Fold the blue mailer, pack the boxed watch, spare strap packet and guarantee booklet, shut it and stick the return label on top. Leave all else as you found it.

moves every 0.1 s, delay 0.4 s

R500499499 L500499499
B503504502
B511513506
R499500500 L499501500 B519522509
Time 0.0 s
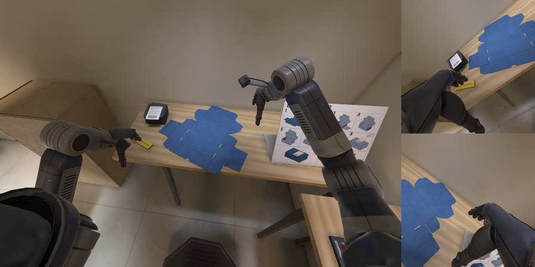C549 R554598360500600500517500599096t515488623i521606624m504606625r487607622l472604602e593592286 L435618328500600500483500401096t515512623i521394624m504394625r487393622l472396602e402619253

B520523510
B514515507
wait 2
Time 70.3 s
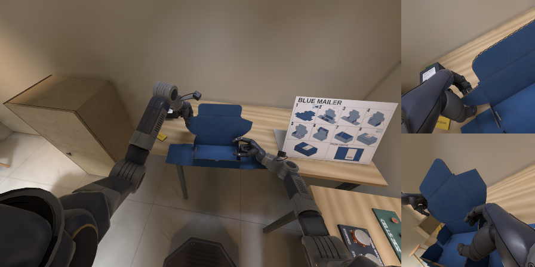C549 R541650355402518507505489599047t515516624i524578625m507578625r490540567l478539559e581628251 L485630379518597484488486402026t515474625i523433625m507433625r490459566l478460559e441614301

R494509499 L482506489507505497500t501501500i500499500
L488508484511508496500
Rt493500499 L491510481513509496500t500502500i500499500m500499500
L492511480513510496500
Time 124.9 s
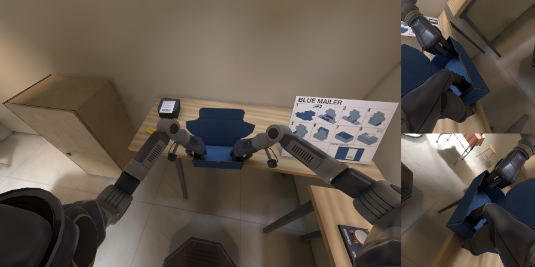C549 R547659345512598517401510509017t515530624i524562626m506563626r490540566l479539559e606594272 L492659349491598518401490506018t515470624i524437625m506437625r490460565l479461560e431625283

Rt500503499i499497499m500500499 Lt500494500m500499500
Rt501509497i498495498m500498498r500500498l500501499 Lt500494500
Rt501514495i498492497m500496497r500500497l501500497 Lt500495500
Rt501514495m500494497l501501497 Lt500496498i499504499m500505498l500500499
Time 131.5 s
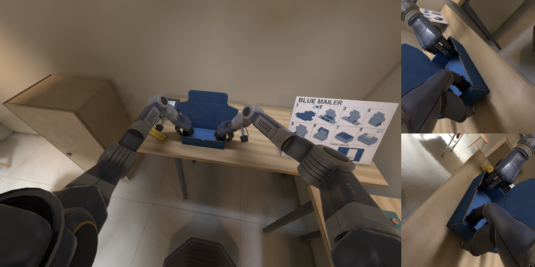C549 R531659374513598515402510519024t515527624i524567625m506566626r490541565l479539560e579590295 L477659384493598519402490515024t515472624i524434626m507434625r490460565l479461559e435604308

R502467497501501500500t500498500m500502500e511484502 L498468495500499500500t500501500i500498500m500498500r500500498
R506471495500504501500i500501500 L495471490500496499500
R510478493500509502500 L491478483499492499500e483509488
R515486491501513502500 L485487475498487498500e478517479
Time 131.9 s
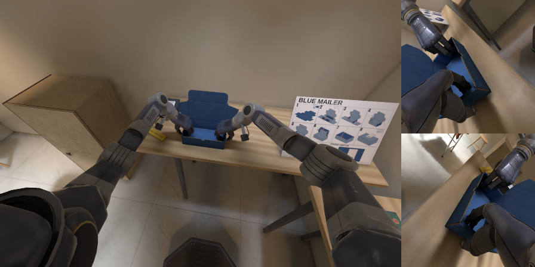C549 R531654373513598515402510519024t515527624i524567625m506567626r490540566l479539560e582587294 L477654383493598518402490515025t515474624i524433626m507433625r490460568l479461560e434603308

R519492489501516503500 L481493469498485497500
R520493489501517504500 L480496466498484497500
R520494488501517504500 L480497466497483498500
R520495488502517503500e523497481 L480497467497483498500
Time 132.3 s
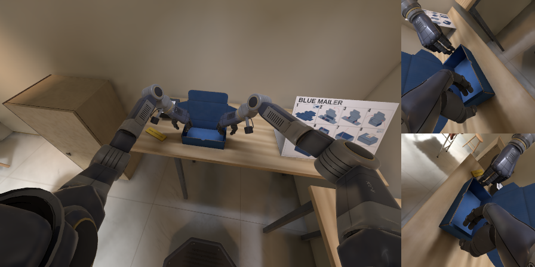C549 R534642372513598515404508528027t515526624i524568625m506568626r490540566l479539560e591583291 L473643378492598517401491506028t515474624i524432626m507432625r490460567l479461560e426607302

R520495489502518503500 L481497468498484497500t500502500i500499500m500499500
R520495489501518504500 L481498469498484497500
R520495488501517504500 L482499471497485498500t500504500i500497500m500497500
R520495488501517503500 L483500473498486498500
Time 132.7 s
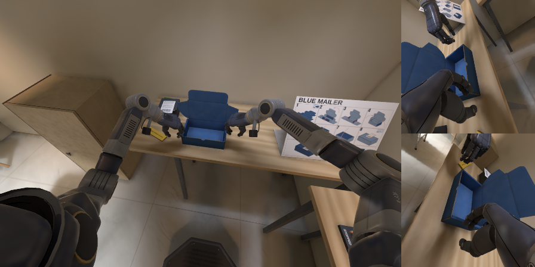C549 R543639367511598513415502552028t515525624i524568625m506568626r490540566l479539560e603582282 L464641364493599512402495480028t515474624i524432626m507432625r490460566l479461560e420619286

R519495488501517503500e514496483 L484501474498487498500t500505500i500495500m500495500
R519496489501517504500 L485501475498488499500
R520497489501517504500t500501500i500499500m500499500 L485501476498488499500t500505500i500495500m500495500
R520497488501518503500 L485502476498488498500
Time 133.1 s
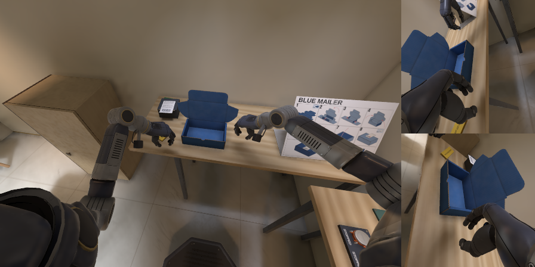C549 R552637363509599513432497573028t515525624i524568625m506568626r490540566l479539560e611582273 L456640351494600508410498457032t515477624i524430626m507430625r490460566l479461560e422627271

R520498488501518503500t500503500m500498500 L485502475498488498500t500505500i500495500m500495500
R520499488501517503500t501507499i500497500m500496499r500500498l500500498 L484502476498488498500
R520498489501517503500t500502500i500499500m500499500r499500500l500500499e505507483 L485502476498488499500t501505500i500495500m500495500
R519498489501518503500t500499500i500499500l500500501e504508484 L485501476498488499500
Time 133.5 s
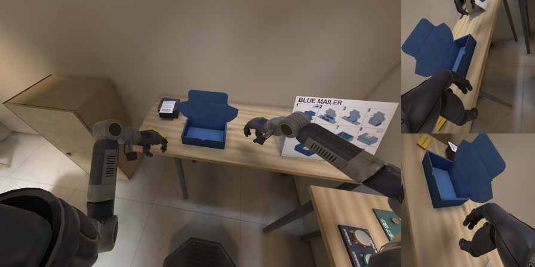C549 R561636358507599512454492588027t515526624i524568625m506568626r490540566l479539560e616583264 L449641340496600505420500440042t515482624i524425626m507424625r490460566l479461560e429633260

R519499489501518503500t500498500i500499500m500500501r500500501l500500501e503510484 L487501479498490499500t500504500i500496500m500497500
R519498488501517504500t500499500i500499500 L491501485499493499500
R519498489501517503500t500502500m500498499 L494500491499496499500
R519499489501517503500t500506499i500498499m500496498r500500498l500500498 L497500496
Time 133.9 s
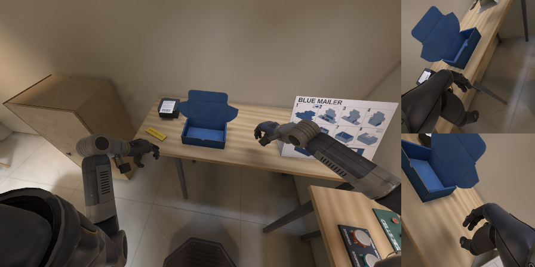C549 R570635353506599513480489597020t515530624i524566625m506565625r490540565l479539559e619587256 L443642329498600502432500426052t515487624i524420626m507419625r490460566l479461560e439636250

R517499490501514503500t500501500i500499500m500498499r499500500l501500500
R512499492501510502500t500504499i500498499m500497499r500500499l500500499 L500500499500500500500
R506499495500506501500t500497501i500500501m500502501r500500501l500500501
R502499498500503500500
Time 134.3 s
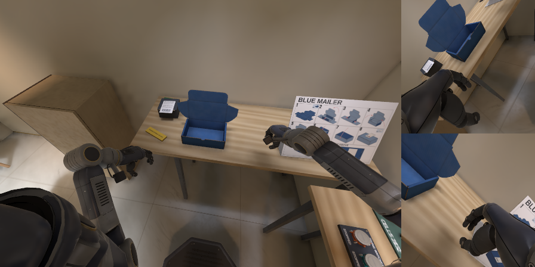C549 R577635349504599513504487599021t515529624i524565625m506565626r490540566l479539560e619591251 L439642324500600500440500420058t515490624i524417626m507417625r490460566l479461560e443636248

Ri500501501
hold
hold
hold
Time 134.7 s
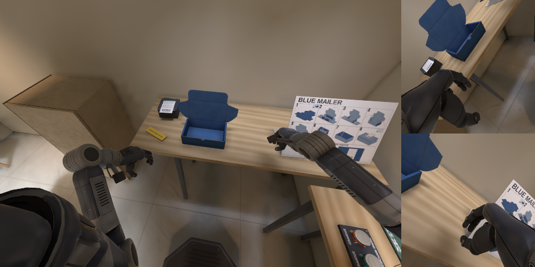C549 R583634346502599514521486597017t515531624i524564625m506563625r490540565l478539559e618595246 L439642324500600500440500420058t515490624i524417626m507417625r490460566l479461560e443636248

hold
R499499500 L499499499
hold
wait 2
Re497506500
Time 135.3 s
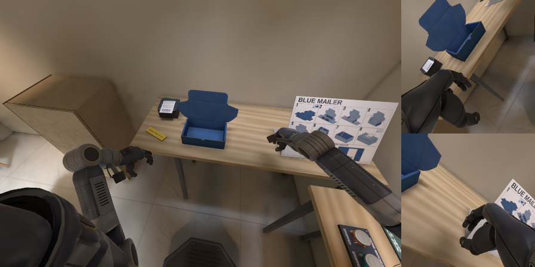C549 R583634346503599514522486597020t515529624i524564626m506564625r490540566l478539559e618595247 L439642324500600500440500420058t515490624i524417626m507417625r490460566l479461560e443636248

Re488522497
Re479534496
Re475536497
Re473534499
Re471532501
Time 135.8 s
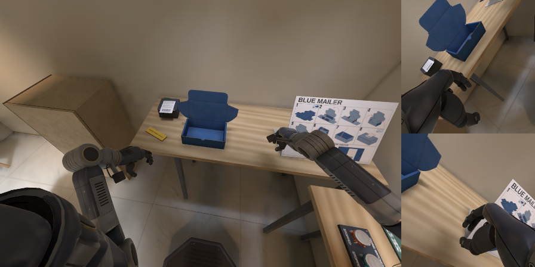C549 R583634346503599514522486597020t515529624i524564626m506564625r490540566l478539559e616599246 L439642324500600500440500420058t515490624i524417626m507417625r490460566l479461560e443636248

Re470528502
R499499499e470525503
Re470522503
Re470519504
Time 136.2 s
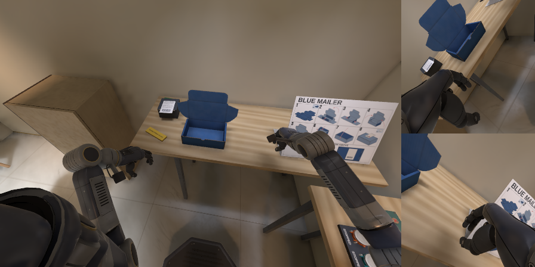C549 R583634346502599514522486597020t515529624i524564626m506564625r490540566l478539559e604614245 L439642324500600500440500420058t515490624i524417626m507417625r490460566l479461560e443636248

Re471515505
Re473513505
Re474511505
Re475509506
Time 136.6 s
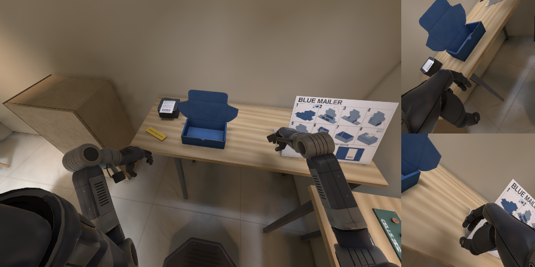C549 R583634346502599514522486597020t515529624i524564626m506564625r490540566l478539559e591624246 L439642324500600500440500420058t515490624i524417626m507417625r490460566l479461560e443636248

Re478507505
R500500499
hold
hold
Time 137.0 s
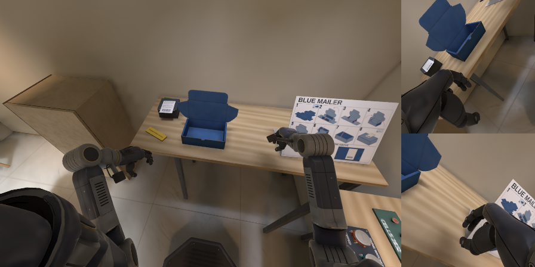C549 R583634346502599514522486597020t515529624i524564626m506564625r490540566l478539559e579630249 L439642324500600500440500420058t515490624i524417626m507417625r490460566l479461560e443636248

hold
B502500500
B509501501
B518503502
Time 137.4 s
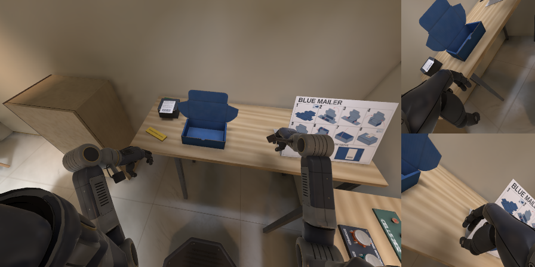C549 R583635346503599514522486597020t515529624i524564626m506564625r490540566l478539559e576631249 L439642324500600500440500420058t515490624i524417626m507417625r490460566l479461560e443636248

B528505502
B536506502
B543507503
B549508504
B553508504
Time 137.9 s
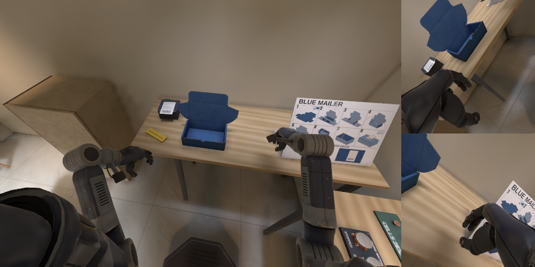C549 R583634347503599514522486597020t515529624i524564626m506564625r490540566l478539559e576631253 L439642324500600501440501420058t515490624i524417626m507417625r490460566l479461560e443636252

B555509504
B556509505
B556509505
B553508504
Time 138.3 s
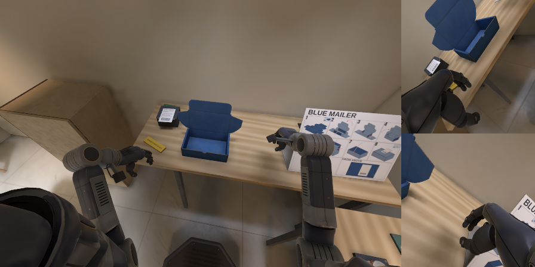C549 R583635347503599514522486597020t515529624i524564626m506564625r490540566l478539559e576630253 L439642324500600500440500420058t515490624i524417626m507417625r490460566l479461560e443636252

B549508504
L500499497 B544507504
B537506503
B528504502
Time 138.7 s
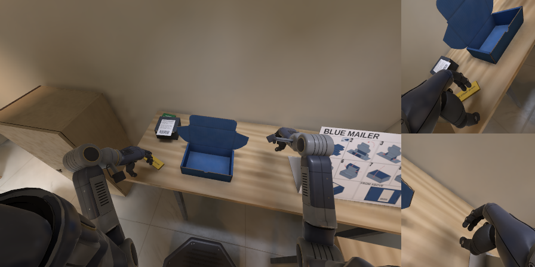C549 R583635346503599514522486597020t515529624i524564626m506564625r490540566l478539559e576630249 L439642324500600500440500420058t515490624i524417626m507417625r490460566l479461560e443636248

B519503501
B510502501
hold
hold
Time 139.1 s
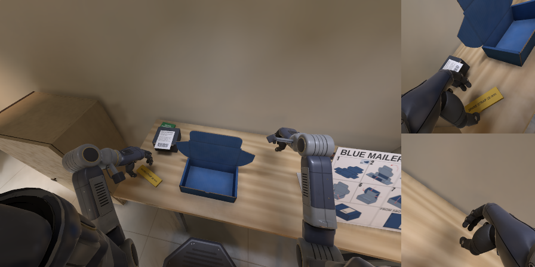C549 R583635346503599514522486597020t515529624i524564626m506564625r490540566l478539559e576630248 L439643323500600500440500420058t515490624i524417626m507417625r490460566l479461560e443636247

hold
hold
hold
hold
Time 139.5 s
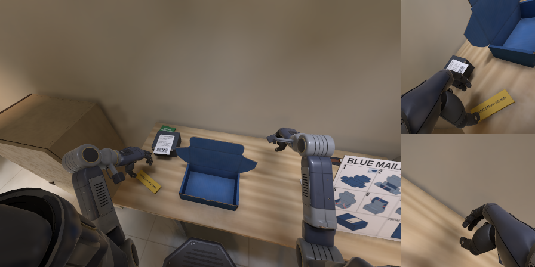C549 R583634346503599514522486597020t515529624i524564626m506564625r490540566l478539559e576631248 L439642323500600500440500420058t515490624i524417626m507417625r490460566l479461560e444636247

hold
hold
hold
hold
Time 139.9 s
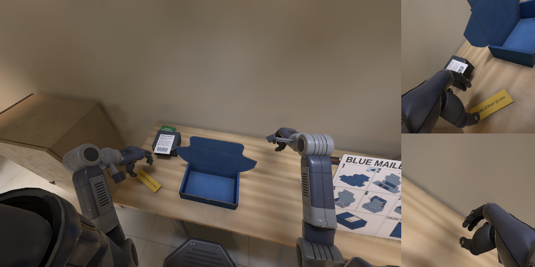C549 R583635346503599514522486597020t515529624i524564626m506564625r490540566l478539559e576630249 L439643323500600500440500420058t515490624i524417626m507417625r490460566l479461560e443636248

R500502499 L500502499
R500508499e500509501 L500509499e499509500
R500516499e501517501 L500516499e498518501
R499519499e502520502 L500518499e497521502
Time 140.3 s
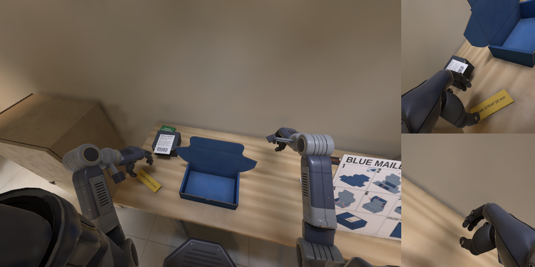C549 R583635346503599514522486597020t515529624i524564626m506564625r490540566l478539559e576630249 L439642323500600500440500420058t515490624i524417626m507417625r490460566l479461560e443636248

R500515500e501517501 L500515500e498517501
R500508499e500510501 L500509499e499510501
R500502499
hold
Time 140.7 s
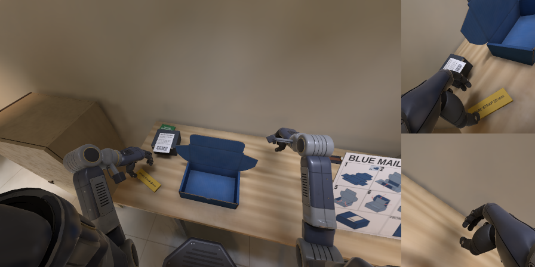C549 R583635346503599514522486597020t515529624i524564626m506564625r490540566l478539559e576632249 L439643323500600500440500420058t515490624i524417626m507417625r490460566l479461560e443637248

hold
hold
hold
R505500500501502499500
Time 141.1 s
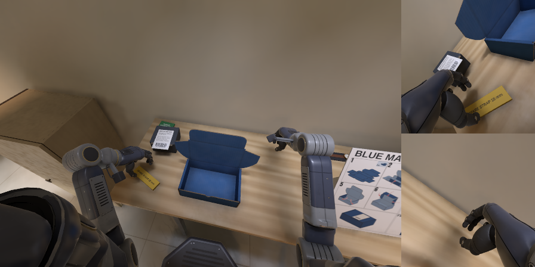C549 R583634346503599514522486597020t515529624i524564626m506564625r490540566l478539559e576630249 L439642323500600500440500420058t515490624i524417626m507417625r490460566l479461560e443636248

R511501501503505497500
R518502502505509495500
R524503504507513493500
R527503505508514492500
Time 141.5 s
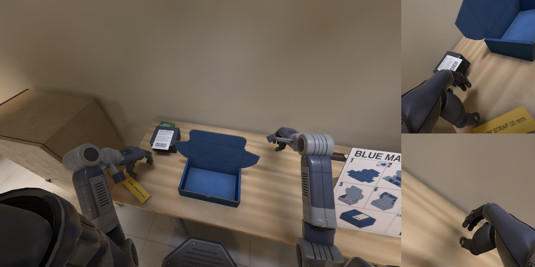C549 R583634346503599514522486597020t515529624i524564626m506564625r490540566l478539559e576630249 L439642323500600500440500420058t515490624i524417626m507417625r490460566l479461560e443636248

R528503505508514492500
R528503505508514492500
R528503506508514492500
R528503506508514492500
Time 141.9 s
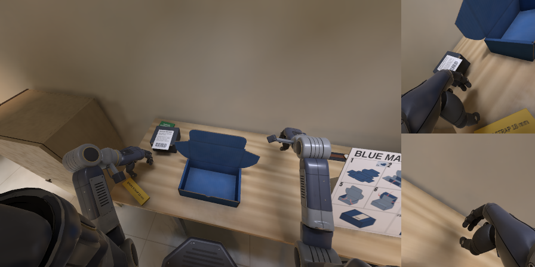C549 R593636349514597521535476590020t515529624i524564626m506564625r490540566l478539559e573632246 L439642323500600500440500420058t515490624i524417626m507417625r490460566l479461560e443636248

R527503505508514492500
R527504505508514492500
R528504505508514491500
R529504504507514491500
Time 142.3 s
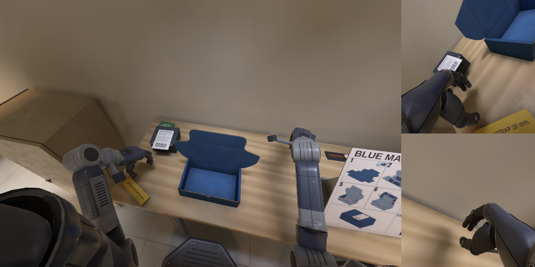C549 R606637352531591527550461577020t515529624i524564626m506564625r490540566l478539559e571633246 L439642323500600500440500420058t515490624i524417626m507417625r490460566l479461560e443636248

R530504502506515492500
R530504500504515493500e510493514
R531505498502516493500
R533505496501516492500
